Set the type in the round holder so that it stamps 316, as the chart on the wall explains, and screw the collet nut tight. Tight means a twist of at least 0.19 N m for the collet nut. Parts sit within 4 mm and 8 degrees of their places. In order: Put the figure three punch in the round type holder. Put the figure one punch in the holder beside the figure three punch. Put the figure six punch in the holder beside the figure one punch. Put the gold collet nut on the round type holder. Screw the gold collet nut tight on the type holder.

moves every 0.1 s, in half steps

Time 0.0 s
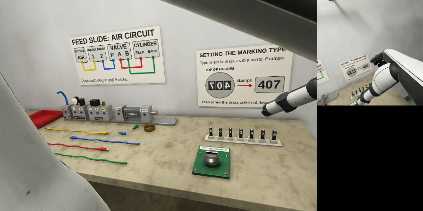C520 R563530336475544586582462543136t521485675i530648677m506649678r482650673l460647646e460479275

hold
B503504500
B509515500
B518529500
B525539500
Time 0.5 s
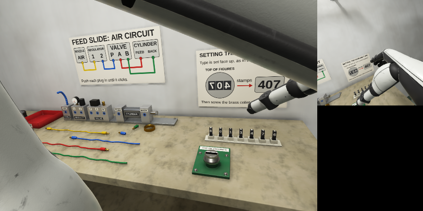C520 R558530340474543586582463543136t521485675i530648677m506649678r482650673l460647646e455479280

B527543500
B525540500
B519531499
B511518499
hold
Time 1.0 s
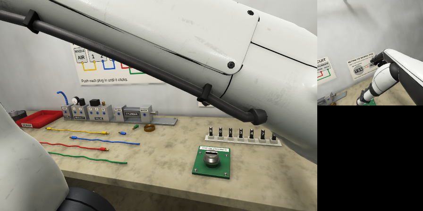C520 R541530355475544586582462543136t521485675i530648677m506649678r482650673l460647646e439479294

hold
hold
hold
hold
R500504500
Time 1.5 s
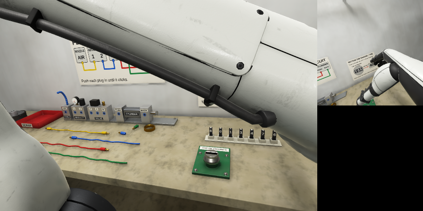C520 R542530354475544586582462543136t521485675i530648677m506649678r482650673l460647646e439479294

R500518500e500518500
R500534500e500536500
R500546502e500544500
R500550500e504542499
R500546500e502540500
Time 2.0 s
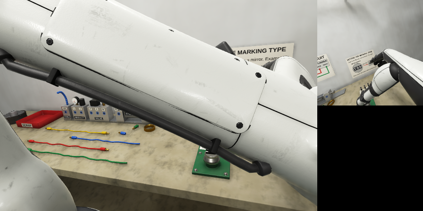C520 R542541354475544586582462543136t521485675i530648677m506649678r482650673l460647646e440487294

R500538500e498542500
R500522502e494538501
hold
hold
hold
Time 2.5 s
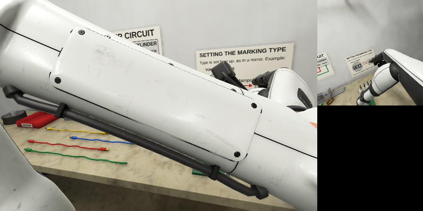C520 R542545354475544586582462543136t521485675i530648677m506649678r482650673l460647646e439494294

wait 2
Rm500498500
Ri497500500m500479499r500489502l500498501
R500500500i494500500m500443482r500447494l502472509
Ri493500499m502424449r502412457l508428497
Ri495500499m503440434r504427428l510413459
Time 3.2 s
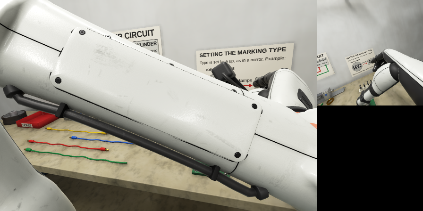C520 R542545354475544586582462543120t521484675i525648677m505605668r482612672l461628653e439494294

Rm503473450r502466437l506444434
Rr501494469l502482448
Rm500499493r501499494l500501476
Rm500500498r501500497l501500497
Rr500500497l501500497
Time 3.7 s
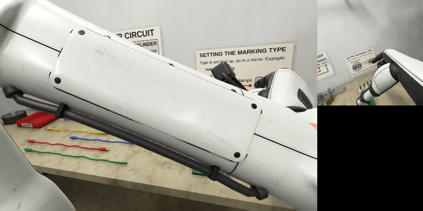C520 R542545354475544586582462543099t521484675i522648676m509562606r486556600l469555587e439494294

R500500500
Ri500498501r500501496l500501497
R503504507498498500500t500506501i500487502
R509508518496496499500t500511501i500481502
R516514533492494499500t500512501r500500499
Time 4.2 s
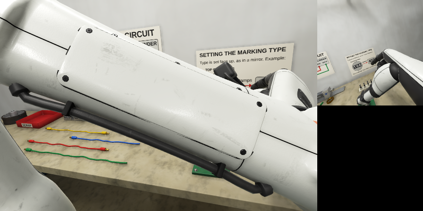C520 R542546356474545585581463545086t522491676i522635678m509562606r486557595l470555585e441493293

R522520547488490498500t500513500i500489500
R530530562484486497500t499512500i499488500
R537536576482484499500t499512500i499488500
R542540585480484498500t500513500i500488500
R541542587478484496500t500512500i500488500
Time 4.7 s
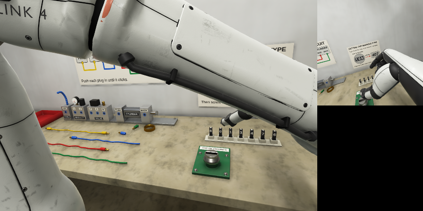C520 R549554371463556574574469560060t521508677i521617678m509562606r486557594l470555585e461490290

R541544591479484494500t500511500i500488500
R542544593479484494500t500511500i500488500
R541542591481484495500t500510500i500488500
R541540589481484495500t500510500i500488500
R541542591479484494500t500510500i500494500
